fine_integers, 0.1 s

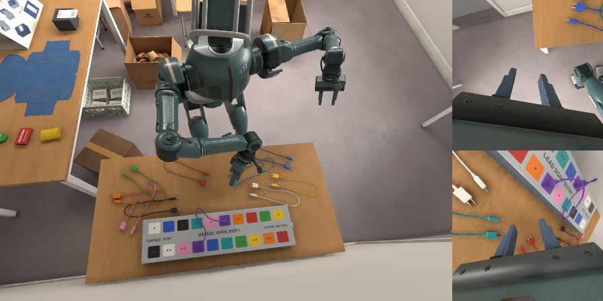R 476 -101 136, 35 -41 -84, 46 -71 53, 42. L 315 398 256, 35 13 -93, -53 -79 -31, 42. Base. Camera 697 -267 1045, -37 18 -91, 36 93 4
47593,-10145,13632,24895,7677,3015,4179,31490,39754,25607,-27392,8769,-4366,4227,0,0,0

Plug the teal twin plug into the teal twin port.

46221,-9226,13257,24465,9625,1983,4179,31480,39761,25596,-27394,8768,-4364,4227,4,3,1
